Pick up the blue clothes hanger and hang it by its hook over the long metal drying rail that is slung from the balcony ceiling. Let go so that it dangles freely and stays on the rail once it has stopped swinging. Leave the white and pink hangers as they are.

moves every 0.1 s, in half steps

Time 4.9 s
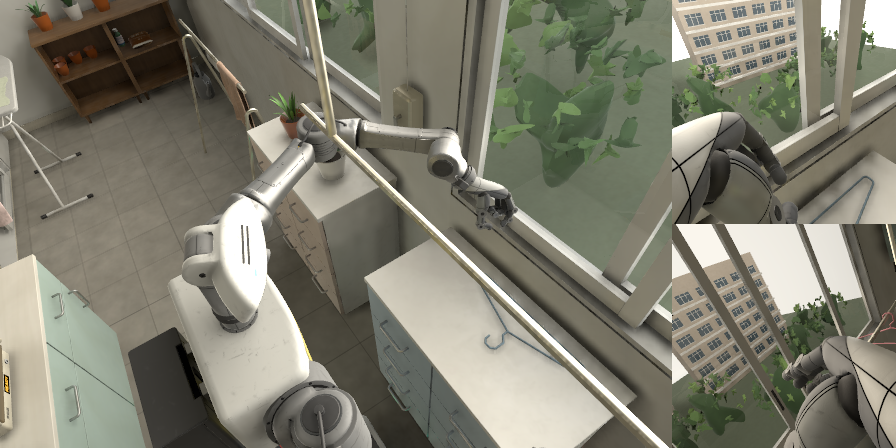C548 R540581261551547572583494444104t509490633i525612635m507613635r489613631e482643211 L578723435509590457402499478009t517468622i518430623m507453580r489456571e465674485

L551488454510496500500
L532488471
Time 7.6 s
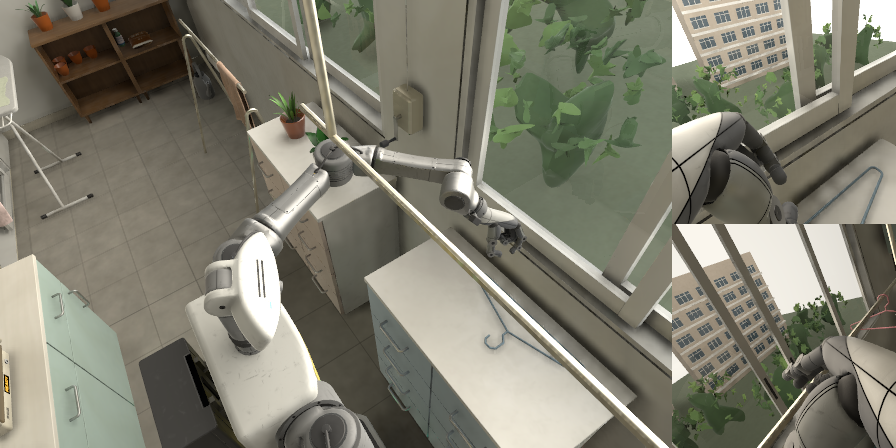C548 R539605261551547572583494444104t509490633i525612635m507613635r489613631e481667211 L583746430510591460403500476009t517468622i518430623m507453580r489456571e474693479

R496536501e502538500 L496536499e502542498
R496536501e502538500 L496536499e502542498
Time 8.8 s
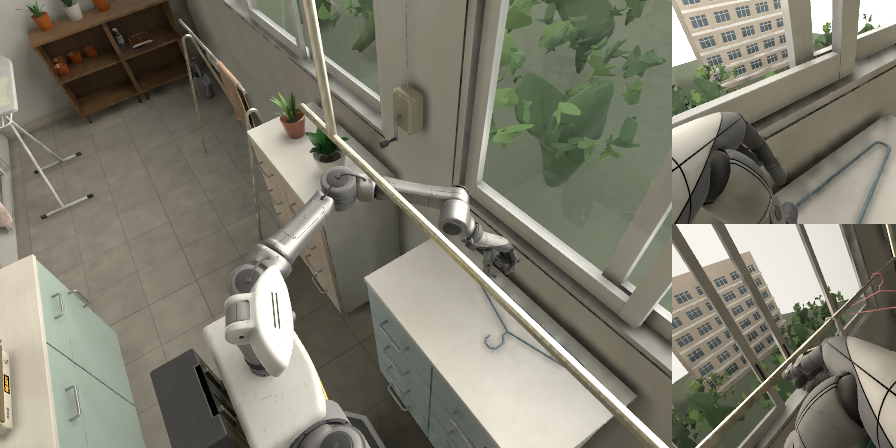C548 R539629261551547572583494444104t509490633i525612635m507613635r489613631e481692211 L583770430510591460403500476009t517468622i518430623m507453580r489456571e474718479

R496540501e502542500 L496540499e502544498
R496538501e502540500 L496538501e502544498
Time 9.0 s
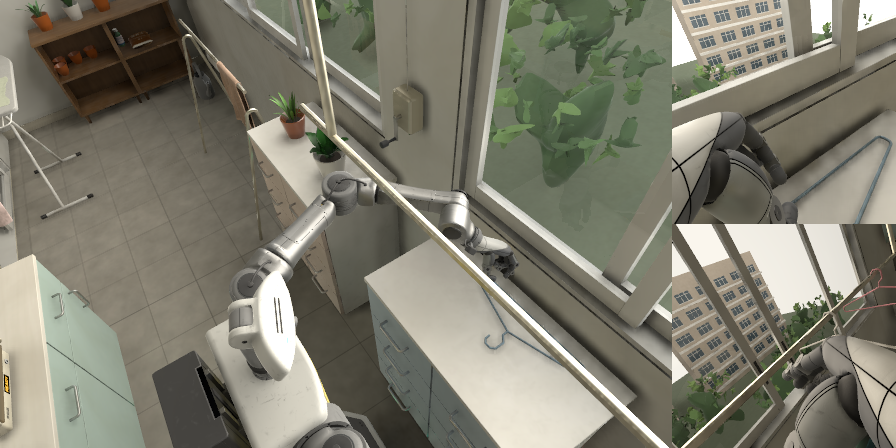C548 R539634261551547572583494444104t509490633i525612635m507613635r489613631e481696211 L583775430510591460403500476009t517468622i518430623m507453580r489456571e474722479

R496538501e502540500 L498538502e502542498
R496536501e504538501 L498536502e502542498
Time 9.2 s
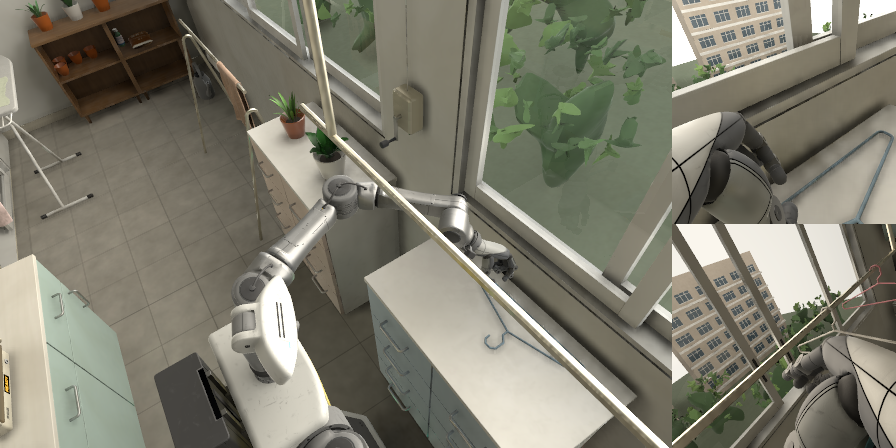C548 R539638261551547572583494444104t509490633i525612635m507613635r489613631e481700211 L583779430510591460403500476009t517468622i518430623m507453580r489456571e474727479

R496530501e506534503 L498530500e502538498
R496520499e505524505 L496520499e500530498
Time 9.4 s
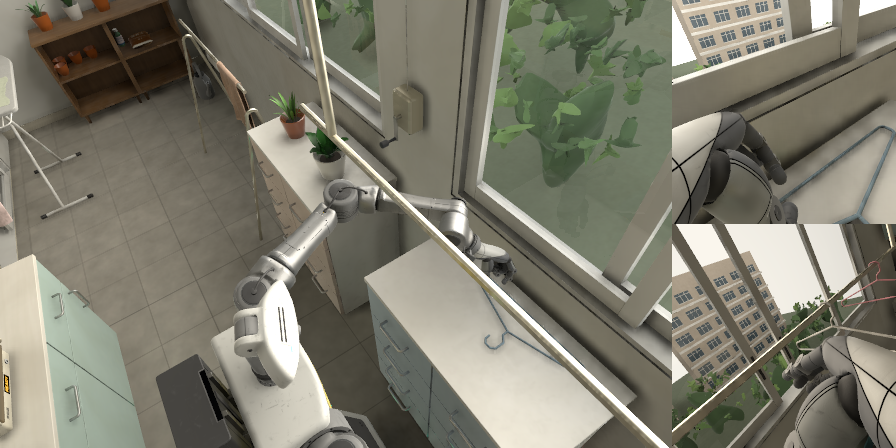C548 R539641261551547572583494444104t509490633i525612635m507613635r489613631e482704211 L583782430510591460403500476009t517468622i518430623m507453580r489456571e474730479

R496510501 L496510499e502518498
R496502501
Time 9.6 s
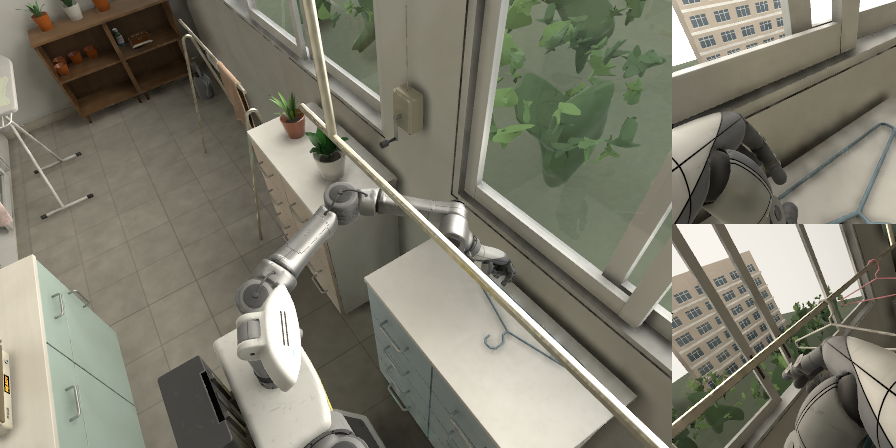C548 R539643261551547572583494444104t509490633i525612635m507613635r489613631e482705211 L583784430509591460403500476009t517468622i518430623m507453580r489456571e474732479

hold
hold
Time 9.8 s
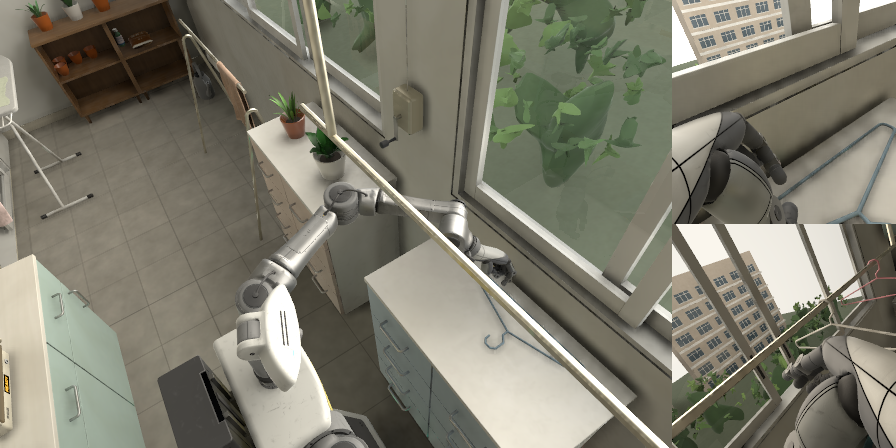C548 R539643261551547572583494444104t509490633i525612635m507613635r489613631e482705211 L583784430510591460403500476009t517468622i518430623m507453580r489456571e474732479

L498500502
hold
L498510498
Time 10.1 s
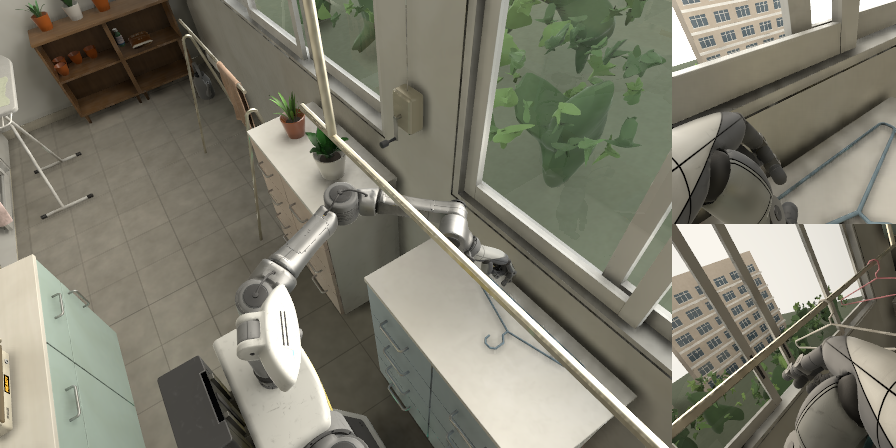C548 R539643261551547572583494444104t509490633i525612635m507613635r489613631e482705211 L583784430510591460403500476009t517468622i518430623m507453580r489456571e474732479

L502530488
L503550482
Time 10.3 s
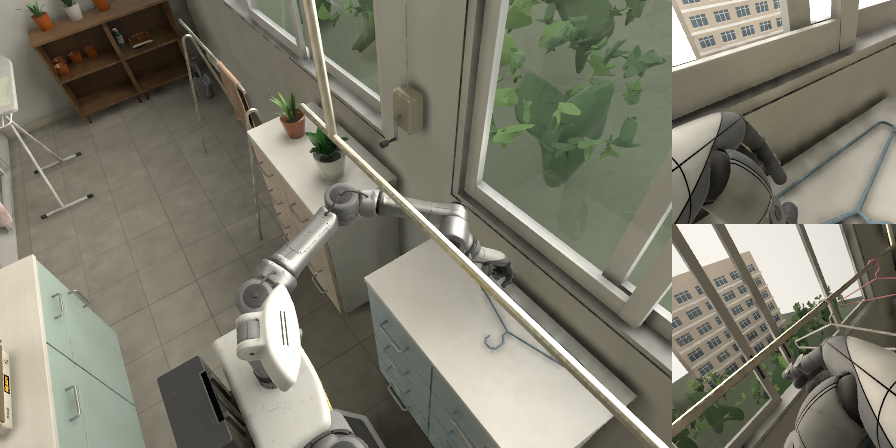C548 R539643261551547572583494444104t509490633i525612635m507613635r489613631e482705211 L584787429510591460403500476009t517468622i518430623m507453580r489456571e475734478

L503562482
L503564484502500498500
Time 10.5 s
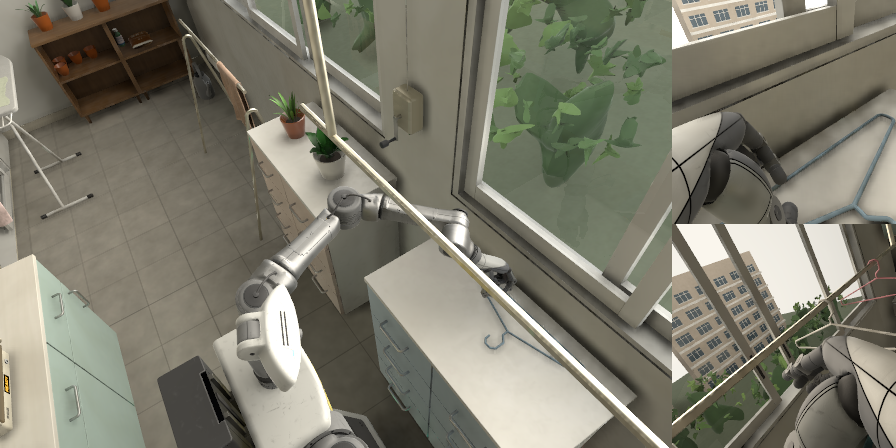C548 R539643261551547572583494444104t509490633i525612635m507613635r489613631e482705211 L584793427509591460403500476009t517468622i518430623m507453580r489456571e476737477

L502564488
L502560490
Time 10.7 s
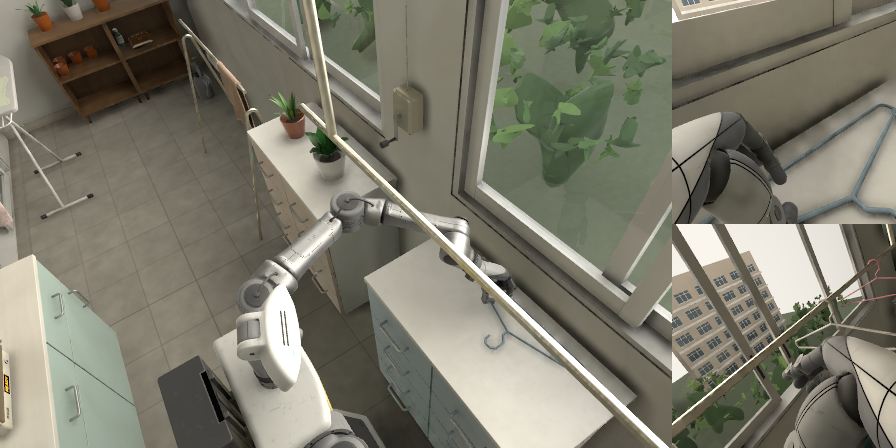C548 R539643261551547572583494444104t509490633i525612635m507613635r489613631e482705211 L585800425510592461403500476009t517468622i518430623m507453580r489456571e477740476

L499554492
L499546496
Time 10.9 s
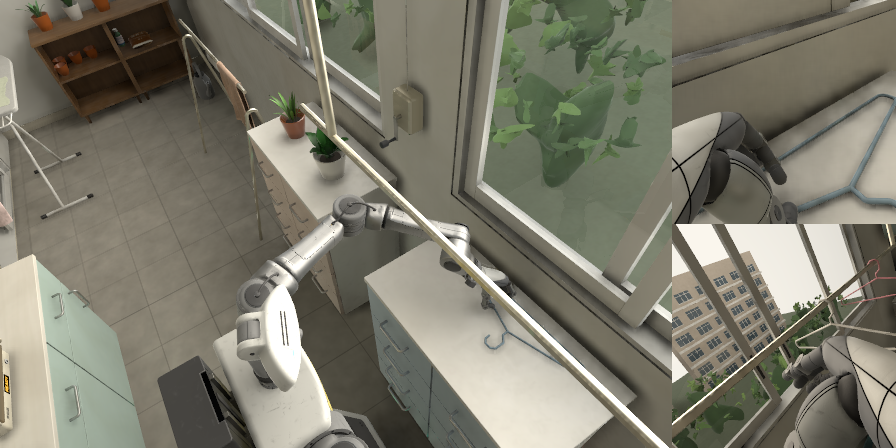C548 R539643261551547572583494444104t509490633i525612635m507613635r489613631e482705211 L585806424510592461403500476009t517468622i518430623m507453580r489456571e478743475

L498538498
L498528502
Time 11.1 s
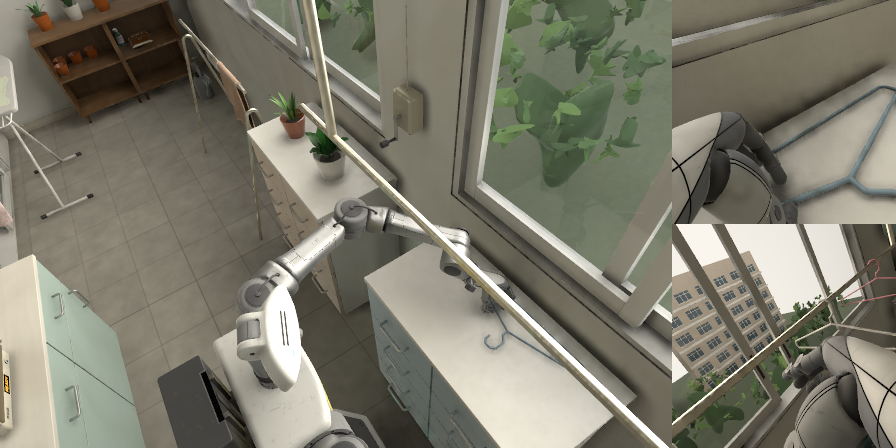C548 R539643261551547572583494444104t509490633i525612635m507613635r489613631e482705211 L585810424510592461403500476009t517468622i518430623m507453580r489456571e479746475

L498520500
L498510500
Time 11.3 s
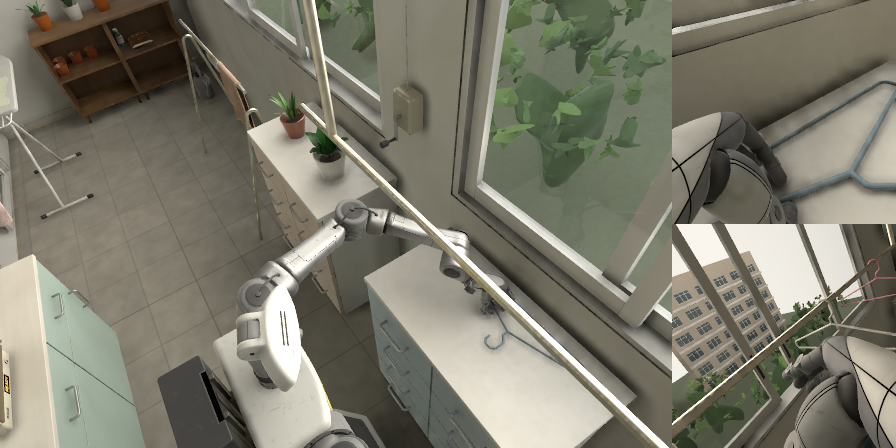C548 R539643261551547572583494444104t509490633i525612635m507613635r489613631e482705211 L585812424510591461403501476010t517468622i518431623m507453580r489456571e479747475

hold
Lt500501501
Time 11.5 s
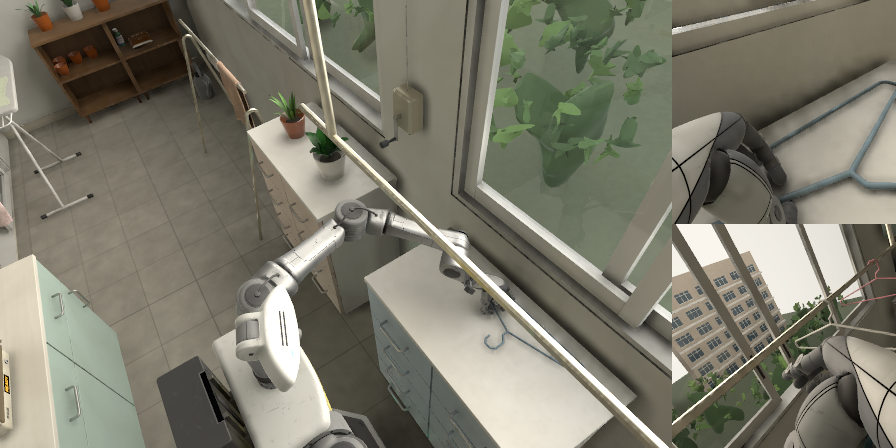C548 R539643261551547572583494444104t509490633i525612635m507613635r489613631e482705211 L585812424510591461403501476009t517468621i518431623m507453580r489456571e479747475

Lt500499500i500501500
Lt500496500i500504499m500500497r500500498
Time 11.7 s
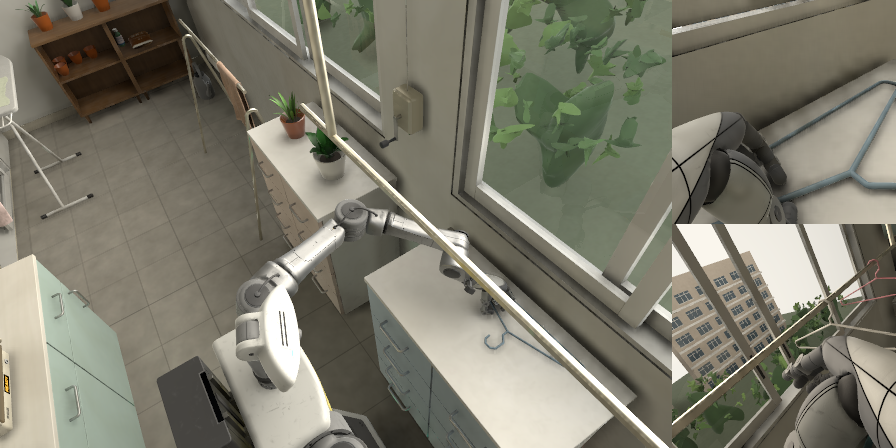C548 R539643261551547572583494444104t509490633i525612635m507613635r489613631e482705211 L585812424510592461403501476010t517468621i518431623m507453580r489456571e479747474

L496508499t501489498i502511496r500500497
Lt502480494i504519491m500500496r500500497
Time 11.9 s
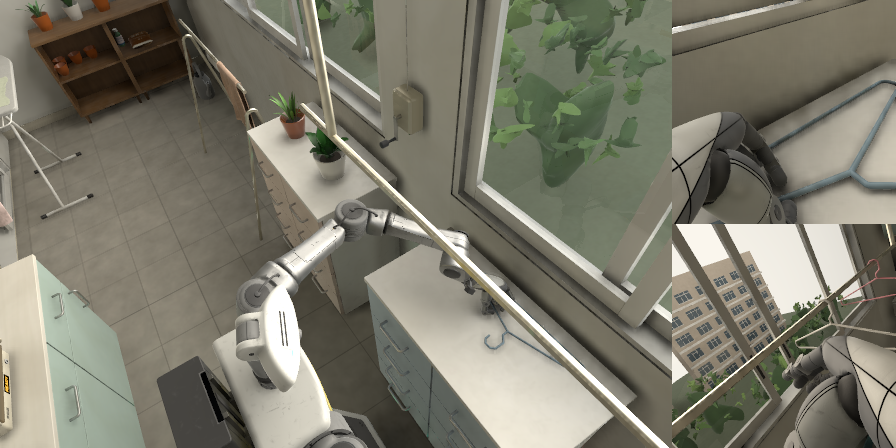C548 R539643261551547572583494444104t509490633i525612635m507613635r489613631e482705211 L585812424510592461403501476004t517465620i519435622m507453578r489456569e479747474

Lt503474490i505523487m500500497r500500497
Lt502478491i503519490m500500497r500500497
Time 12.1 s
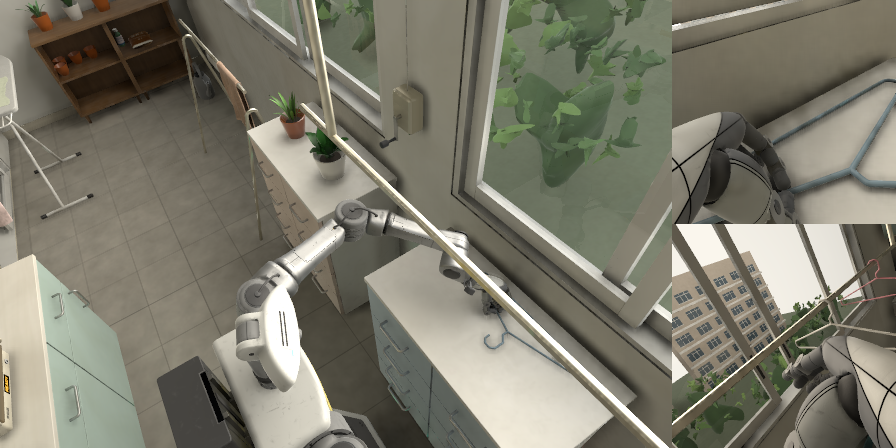C548 R539643261551547572583494444104t509490633i525612635m507613635r489613631e482705211 L585812424510592461403501476000t519458619i522441619m507453576r489456568e479747474

Lt502478491i502519489m500500497r500500497
Lt502478490i504520488m500500497r500499497
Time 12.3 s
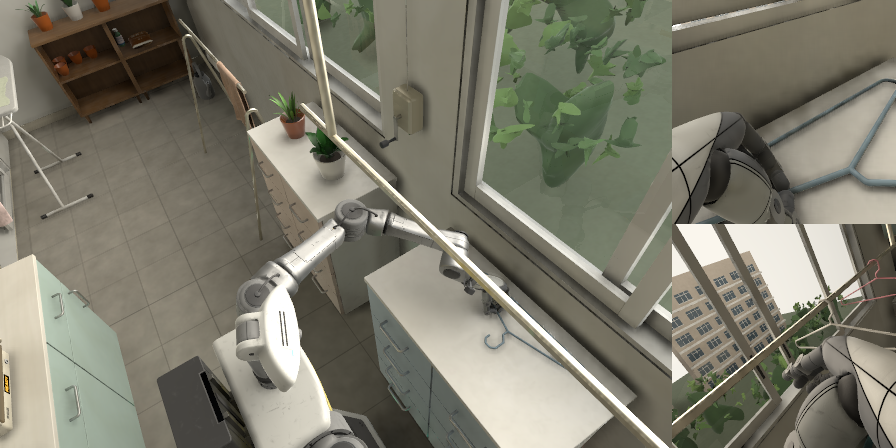C548 R539643261551547572583494444104t509490633i525612635m507613635r489613631e482705211 L585812424510592461403501476000t519458620i520441620m507453574r489456566e479747475

L500498500t502477490i504521487m500500497r500499497
L500490500t502477489m500500497r500499497
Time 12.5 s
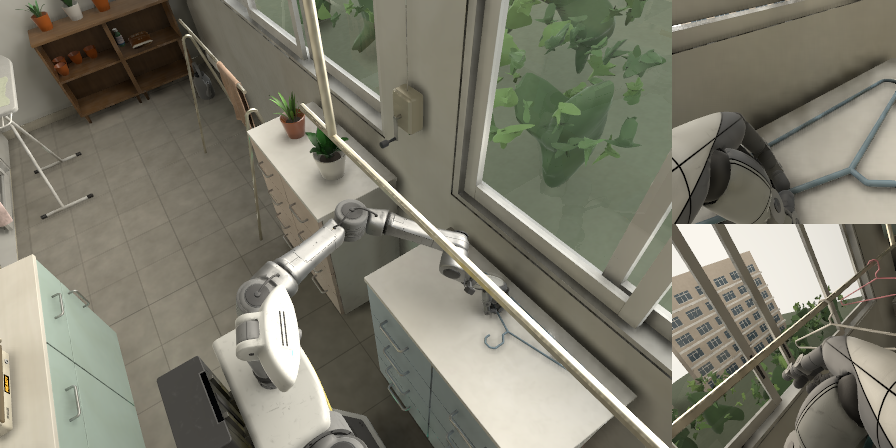C548 R539643261551547572583494444104t509490633i525612635m507613635r489613631e482705211 L585812424510592461403500476000t519458620i520442621m507453572r489455564e479747474

L498480500t502477489i504521486m500500497r500499497
L496470499t502480489i504520486m500500497
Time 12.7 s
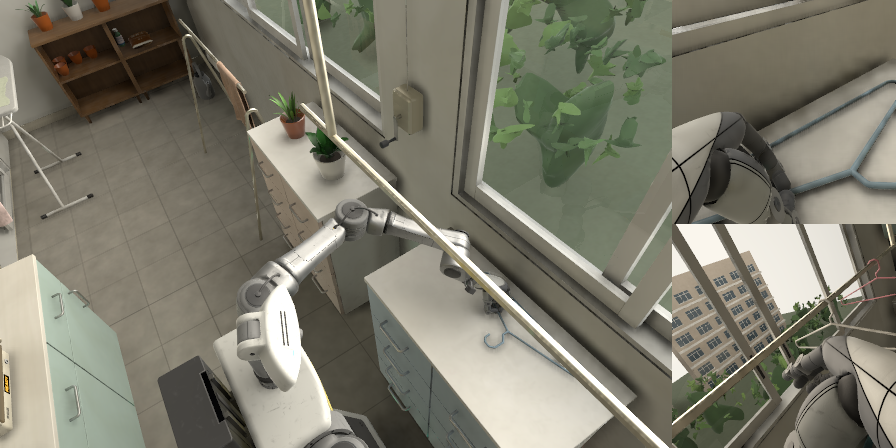C548 R540643261551547572583494444104t509490633i525612635m507613635r489613631e482705211 L585811424510592461403500476000t519457621i520441622m507453570r489455562e479746475

L496460499t501485493i503515490m500499497r500499498
L496452501t500490496i502510494m500499497r500499498
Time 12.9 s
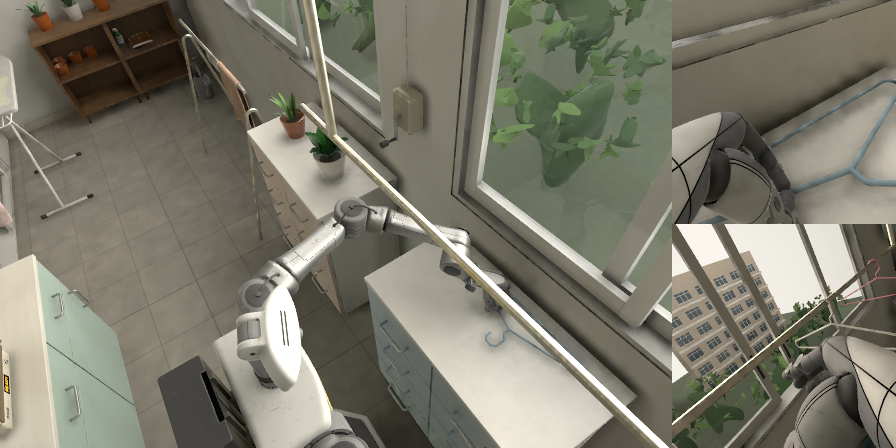C548 R539643261551547572583494444104t509490633i525612635m507613635r489613631e482705211 L585807424510592461403501476000t519457621i520441622m507453569r489454561e479744475

L498440502t500493497i502508495
L498428502t500493497m500499499
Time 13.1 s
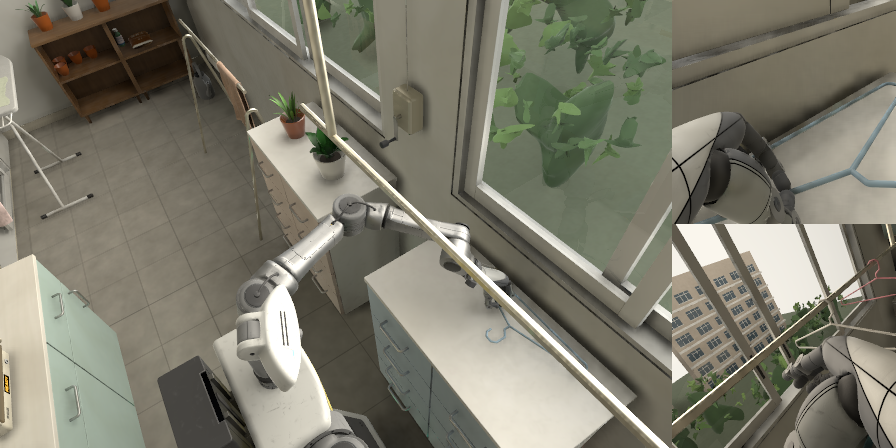C548 R539643261551547572583494444104t509490633i525612635m507613635r489613631e482705211 L585802424510592461403501476000t519457621i521441622m507452567r489453559e478741476

L498416500t500493497m500499500
L498408500t500489496i501511494r500500501
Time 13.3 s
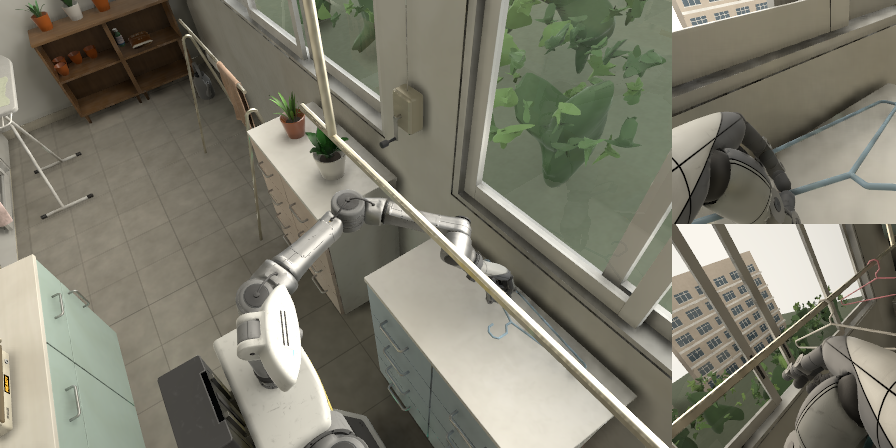C548 R539643261551547572583494444104t509490633i525612635m507613635r489613631e482705211 L585794424510592461403501476000t518458621i520441622m507451567r489453559e478737476

L496402499t500489496m500500501
L496402499t500489496
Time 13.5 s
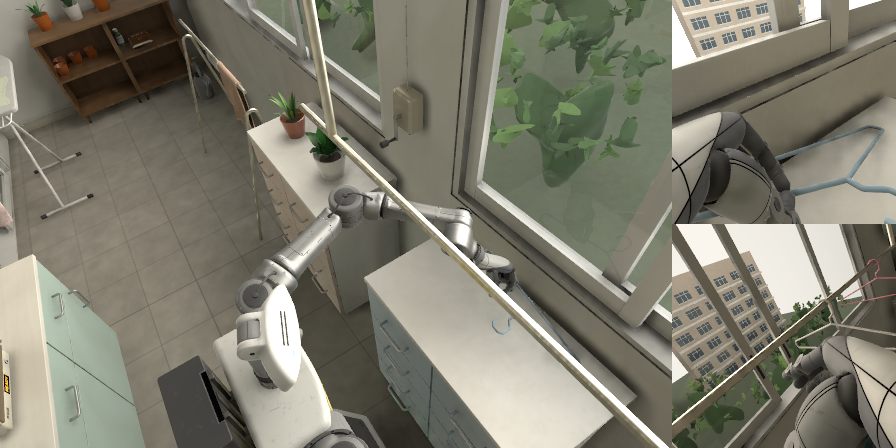C548 R539643261551547572583494444104t509490633i525612635m507613635r489613631e482705211 L585784424510592461403501476000t518457621i519441622m507451567r489453560e477732476

L498408500t500488495i502513493
L498424502t500485493i503516491e503462492
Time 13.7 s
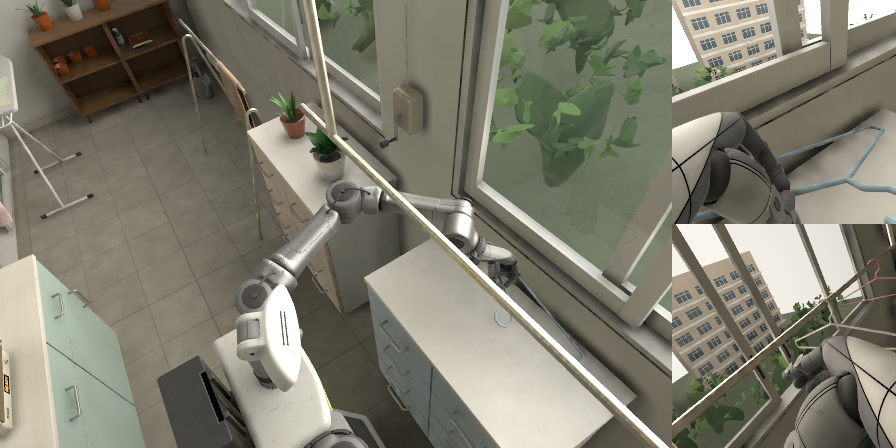C548 R539643261551547572583494444104t509490633i525612635m507613635r489613631e482705211 L585774424510592461403501476000t518457622i519441622m507451567r489453560e477727476

L498446502t500490496i502512494e501472494
Lt500489495e503490496
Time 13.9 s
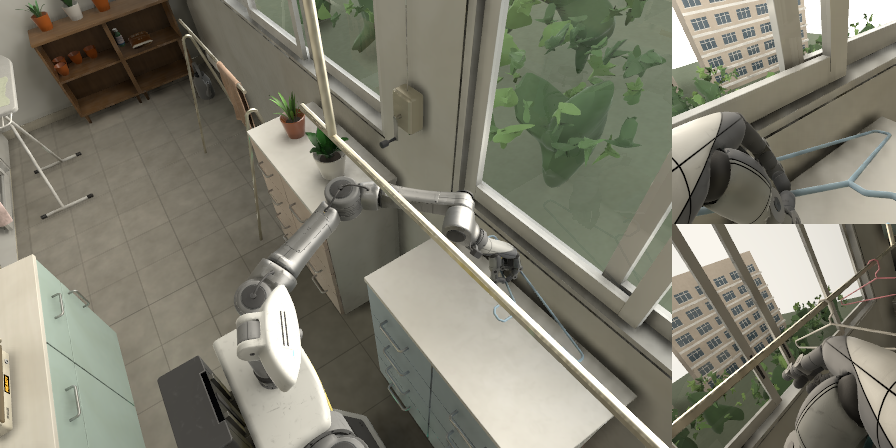C548 R539643261551547572583494444104t509490633i525612635m507613635r489613631e482705211 L585768424510592461403500476000t518457622i520442623m507451567r489453560e477724476

L498492500t500489495
Lt500489495
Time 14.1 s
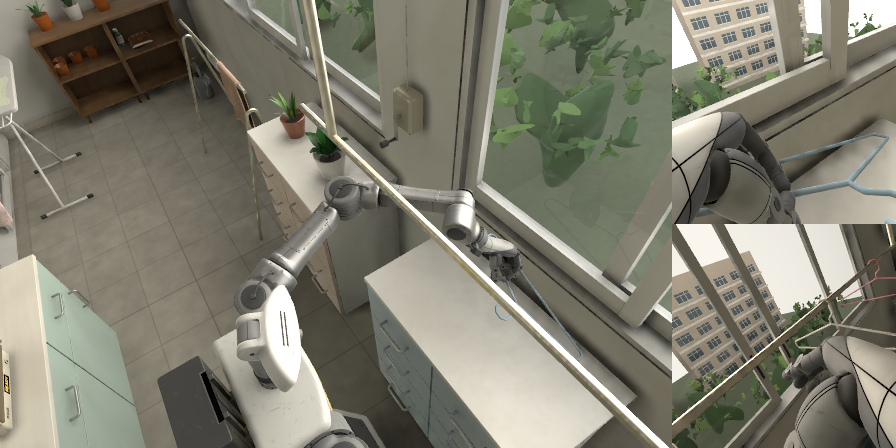C548 R539643261551547572583494444104t509490633i525612635m507613635r489613631e482705211 L585767424510592461403500476000t518457622i519442623m507451567r489453560e477723475

Lt500489496
L490492498496496501500t500489496i503512493
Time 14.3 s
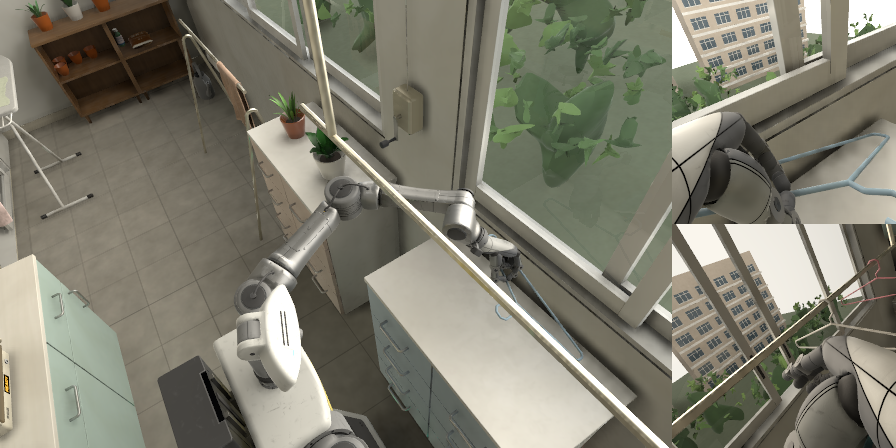C548 R539643261551547572583494444104t509490633i525612635m507613635r489613631e482705211 L585767424510592461403500476000t518457622i519442623m507451567r489453560e477723475

L481478492489490504500t500489496
L472464487482482507500t500490495
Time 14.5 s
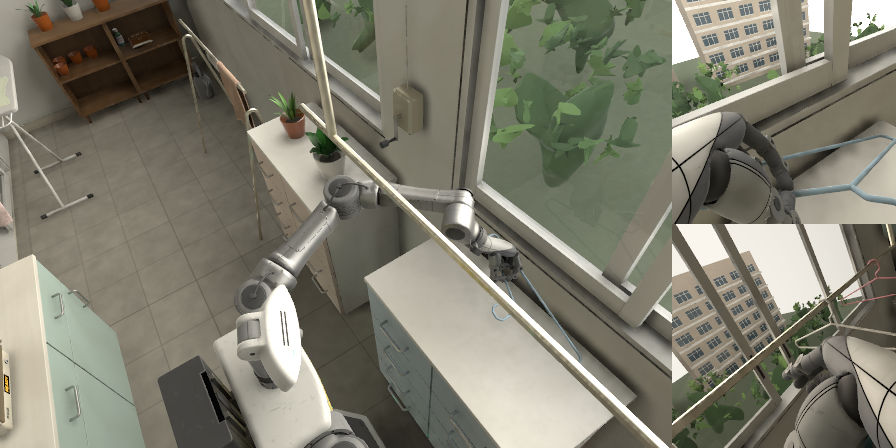C548 R539643261551547572583494444104t509490633i525612635m507613635r489613631e482705211 L584766423510590458404498473000t518457622i525443623m507451567r489453560e476722476

L462456483480476509500t500488494
L453452477478474510500t501487495i497508496
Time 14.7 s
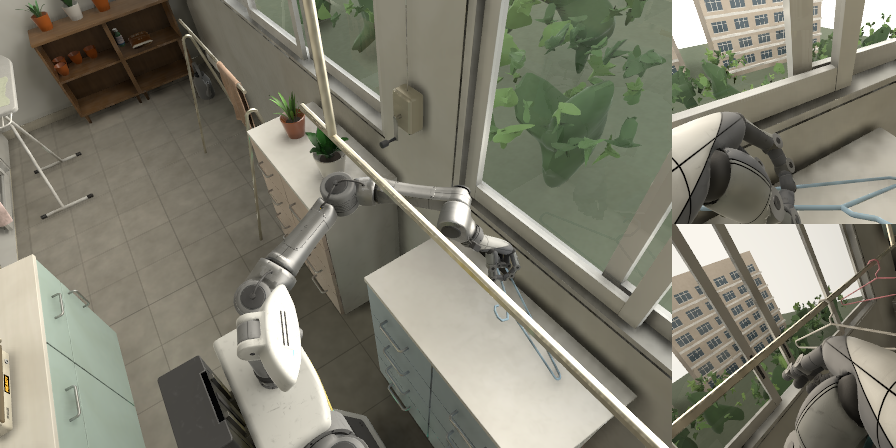C548 R539643261551547572583494444104t509490633i525612635m507613635r489613631e482705211 L581762421511588453406493466000t519455621i525446620m507451567r489453560e474719477

L448448472475472512500t501485494i497510495
L443448467474472511500t502482492i498513492e470454507
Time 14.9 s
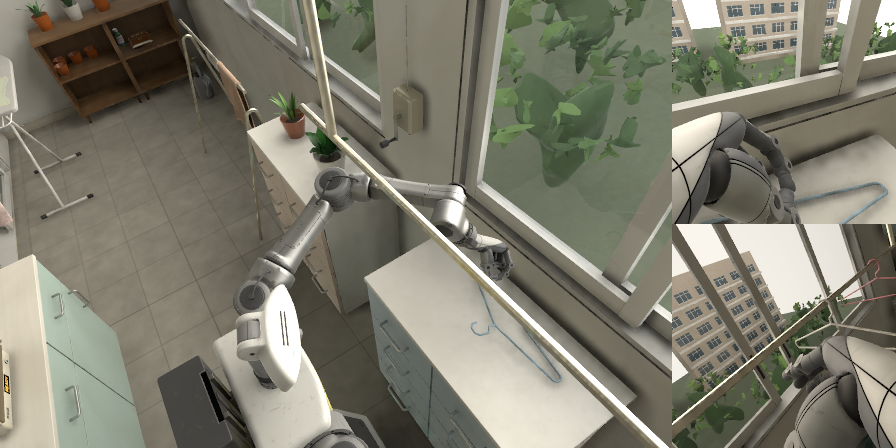C548 R539643261551547572583494444104t509490633i525612635m507613635r489613631e482705211 L576756418513584447411487457000t519455621i523445622m507451567r489453560e471715478

L437448464475472512500t502479489i500518488e469452504
L434448462475472512500t503476487i504521485
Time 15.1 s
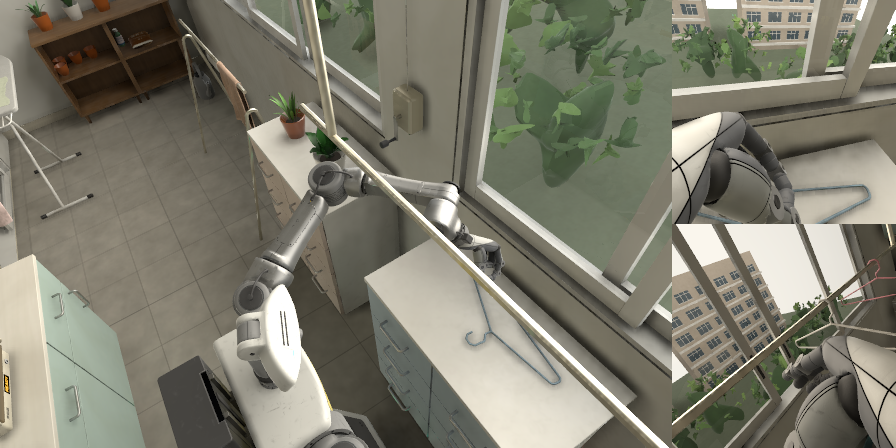C548 R539643261551547572583494445104t509490633i525612635m507613635r489613631e482705211 L570751414516579441416479450000t519455621i521445622m507451567r489453560e467710479

L434452462476472510500t503474485i505523483
L458468476484482507500t505478488i504519487m500499498r500499498
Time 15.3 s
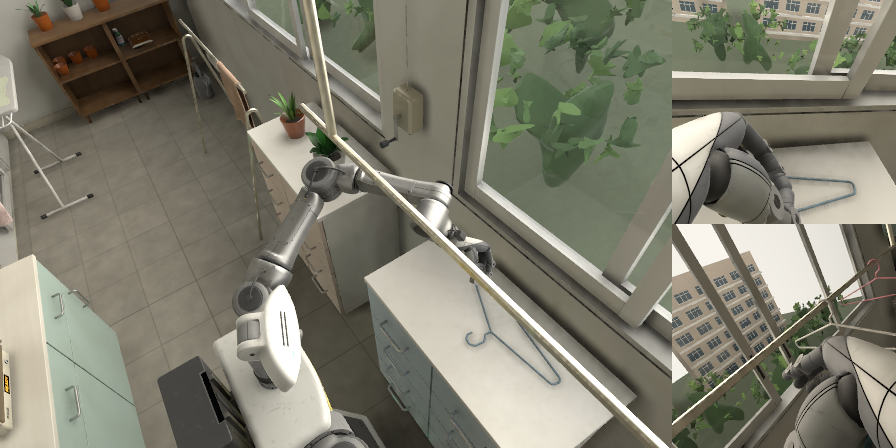C548 R539643261551547572583494445104t509490633i525612635m507613635r489613631e482705211 L563746410520574436423472443000t519455621i520445621m507451567r489453560e463706479

L483488491t503484492i503514491m500499497
L498500500t502490495i502508495r500499498
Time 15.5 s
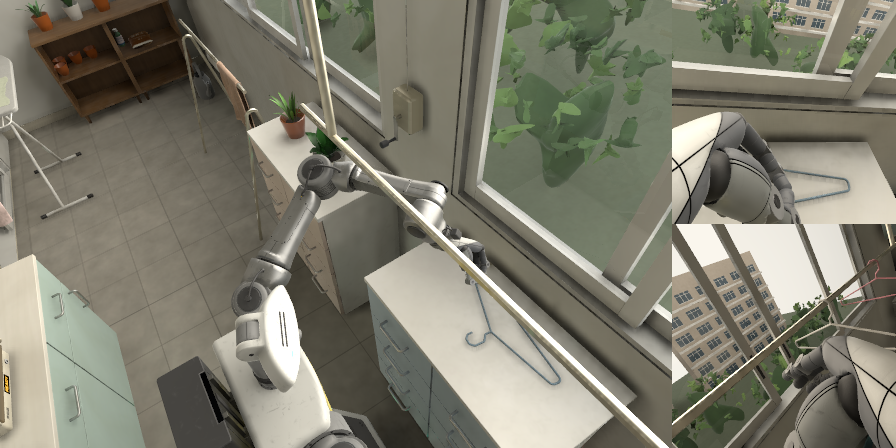C548 R539643261551547572583494444104t509490633i525612635m507613635r489613631e482705211 L561744409521573435425469442000t519455621i520446621m507450566r489453559e462704479

Lt501496498i501502498m500499497r500499498
Lt500502500i500496501m500499499
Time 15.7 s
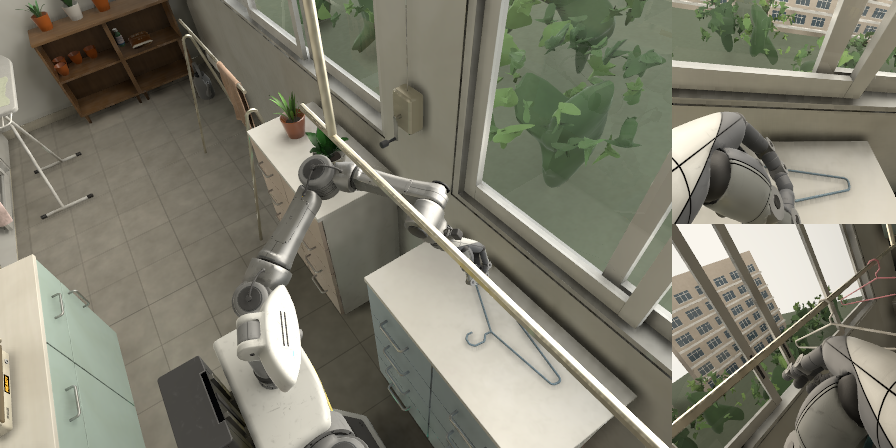C548 R540643261551547572583494444104t509490633i525612635m507613635r489613631e482705211 L562744409520573435425469442000t519455621i522445621m507450564r489453558e463705479

Li498496501m500501503r500501502
L499504504502502498500t500503500i500496501m500502505r500501503
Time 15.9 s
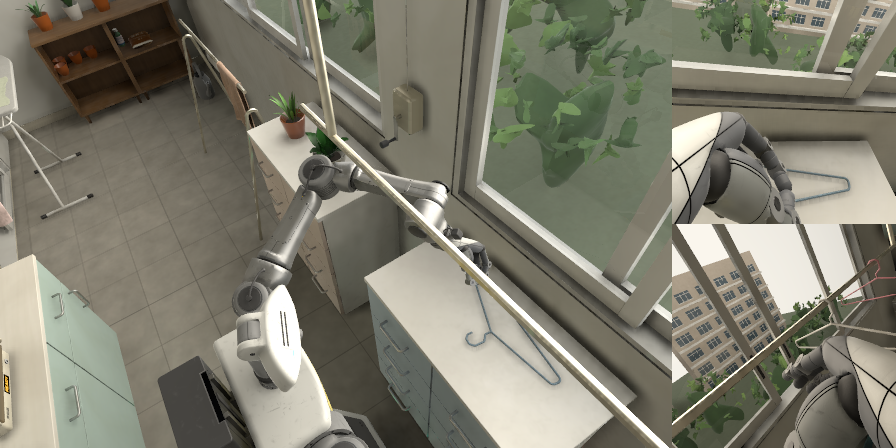C548 R539643261551547572583494444104t509490633i525612635m507613635r489613631e482705211 L562744409520573435425469442000t519457621i521442622m507450564r489453558e463705479

L508520512505508497500t499506501i499493502m500503507r500502505
L515536519509514496500t498511501i498489501m500501506r500502505
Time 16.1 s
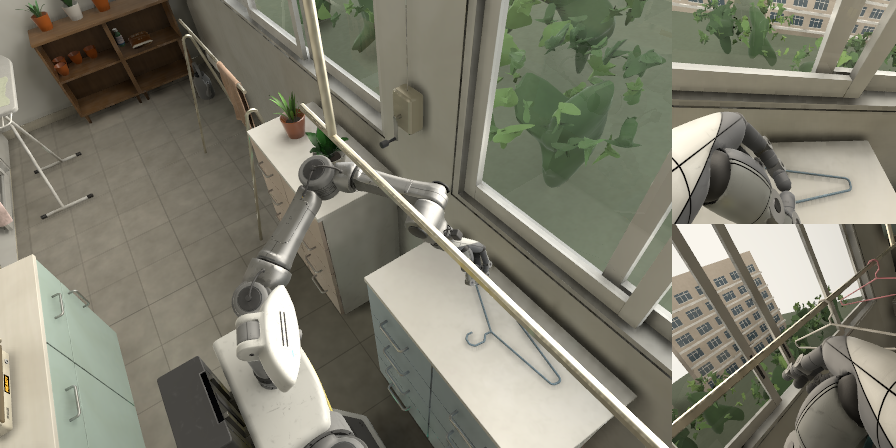C548 R539643261551547572583494444104t509490633i525612635m507613635r489613631e482705211 L562746409519574436423471443000t518459621i521439623m507452569r489454561e463706480

L520546524511518494500t498511501i497489501m500502509r500503508
L520550524513520494500m500501508r500501506
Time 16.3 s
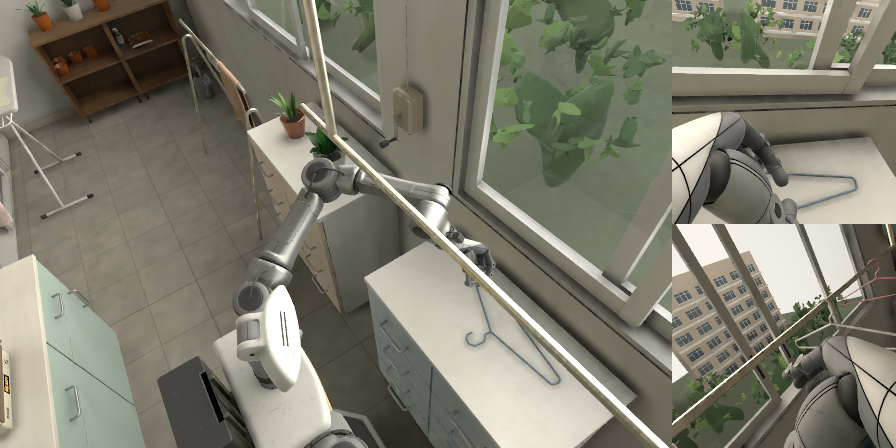C548 R539643261551547572583494444104t509490633i525612635m507613635r489613631e482705211 L565751412517576438419474447008t517466622i519432623m507453573r489456565e464710480

L520556524515522495500m500500507r500501506
L520560524516524493500t500501500r500500504
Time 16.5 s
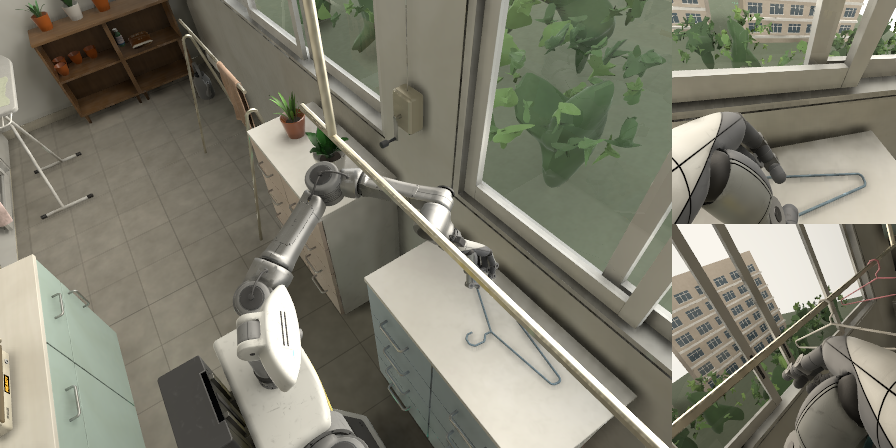C548 R539643261551547572583494444104t509490633i525612635m507613635r489613631e482705211 L567757414513579440415478453012t516470622i518429624m507454578r489456569e465714481

L518562522516524493500i500501500
L518562522514522492500t500499500
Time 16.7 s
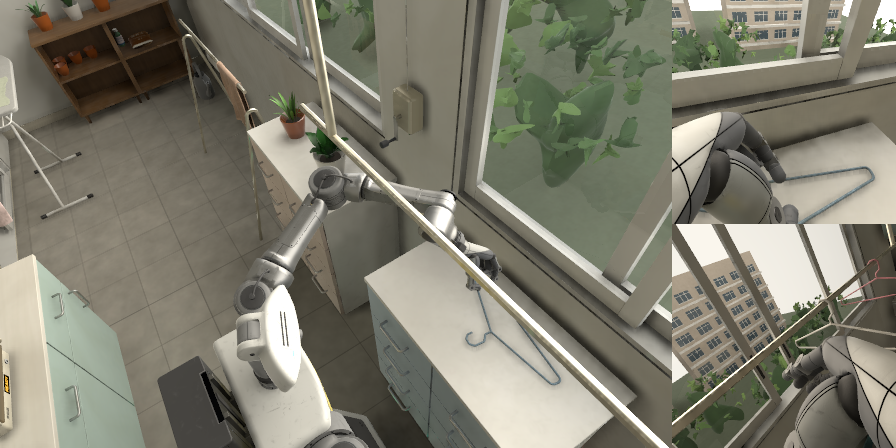C548 R539643261551547572583494444104t509490633i525612635m507613635r489613631e482705211 L569764417510582444410483459013t516470622i518428624m507453580r489457571e467719481

L517562519516522493500
L515562517516524491500
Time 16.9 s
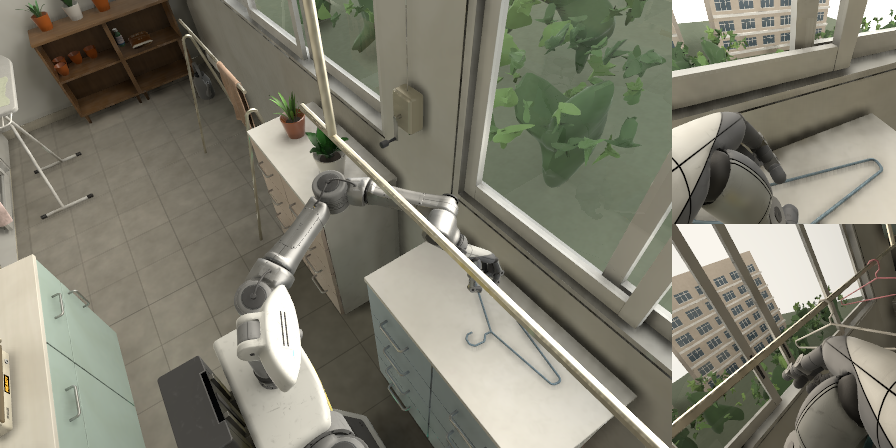C548 R539643261551547572583494444104t509490633i525612635m507613635r489613631e482705211 L571770419507585448407487466012t516469622i518429624m507453580r489456571e468723481

L511562516516524493500
L512564514514522492500
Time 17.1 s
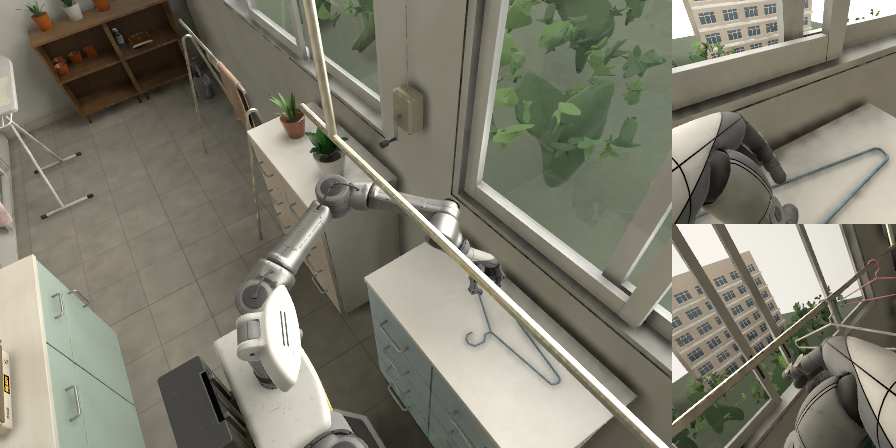C548 R539643261551547572583494444104t509490633i525612635m507613635r489613631e482705211 L573777421505588452404491474012t516469622i518429624m507453580r489456572e469728481

L510564512514522492500e515540495
L510566512516522493500
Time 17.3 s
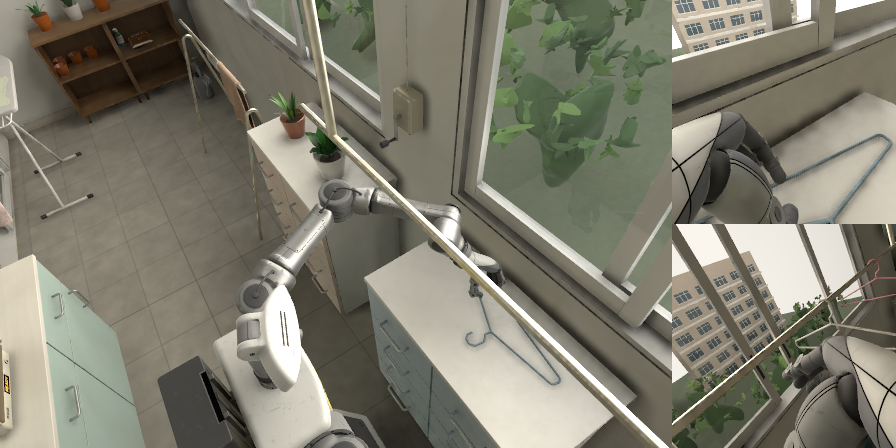C548 R539643261551547572583494444104t509490633i525612635m507613635r489613631e482705211 L574784422503590456402495482012t516469622i518429624m507453580r489456572e471732481

L506566509516522493500
L505568507514520492500
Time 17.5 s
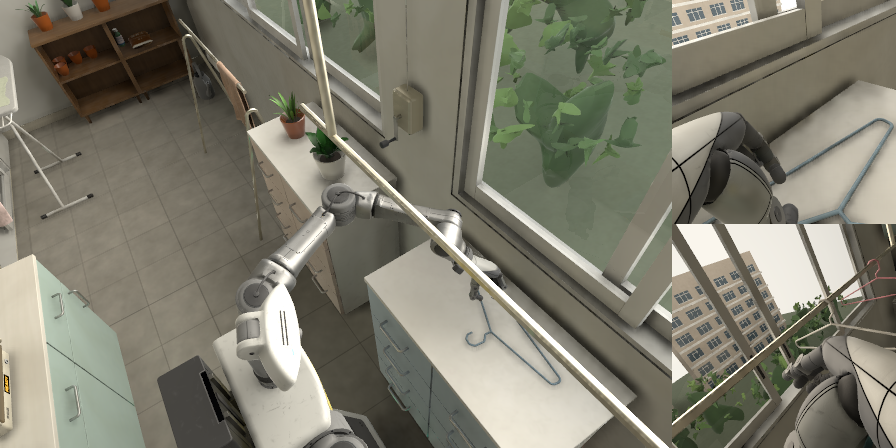C548 R539643261551547572583494444104t509490633i525612635m507613635r489613631e482705211 L575791423502592461401498489012t516469622i518429624m507453580r489456572e472736481

L505566507507512495500
L503566505t500499500
